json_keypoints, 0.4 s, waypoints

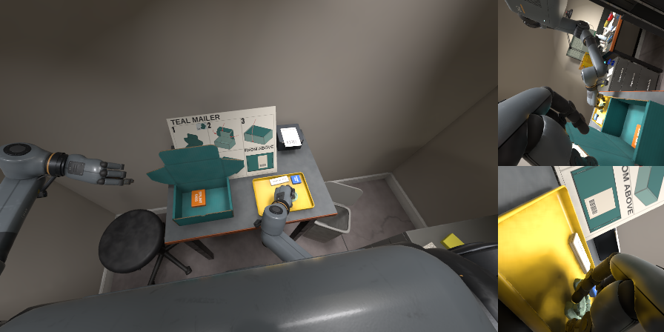R 398 -224 873, 4 -59 -81, 99 -8 10, 10, tips 17 28 124, 25 65 125, 6 44 75, -13 40 67. L 467 332 1095, 32 -50 -81, 48 82 -32, 17, tips 17 -23 123, 26 -69 125, 6 -44 75, -13 -40 67. Base. Head -9 57. Camera 119 -10 1615, 53 -8 -84, -15 -99 0
{"right": {"points": [393.9, -152.7, 969.7, 383.6, -222.5, 871.5, 413.1, -224.8, 874.5], "thumb": [16.9, 28.2, 123.7], "index": [25.1, 65.0, 125.3], "middle": [5.6, 43.9, 75.3], "ring": [-13.1, 40.2, 67.2]}, "left": {"points": [429.0, 391.9, 1192.2, 475.8, 347.1, 1089.6, 458.4, 317.0, 1101.3], "thumb": [17.1, -23.2, 123.4], "index": [25.5, -69.0, 124.8], "middle": [5.6, -43.8, 75.4], "ring": [-13.1, -40.5, 66.8]}, "base": [0.0, 0.0, 0.000], "head": [-0.152, 1.000]}

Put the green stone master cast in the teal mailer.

{"right": {"points": [393.6, -152.7, 969.2, 387.7, -222.8, 871.5, 408.0, -224.5, 873.6], "thumb": [16.9, 35.8, 123.8], "index": [23.8, 52.7, 124.9], "middle": [5.6, 43.9, 75.5], "ring": [-13.1, 40.3, 67.2]}, "left": {"points": [428.9, 391.9, 1192.3, 475.7, 347.0, 1089.7, 458.3, 317.0, 1101.4], "thumb": [17.1, -23.3, 123.4], "index": [25.5, -68.7, 124.9], "middle": [5.6, -43.8, 75.7], "ring": [-13.0, -40.5, 66.1]}, "base": [-0.1, 0.0, 0.000], "head": [-0.150, 0.999]}
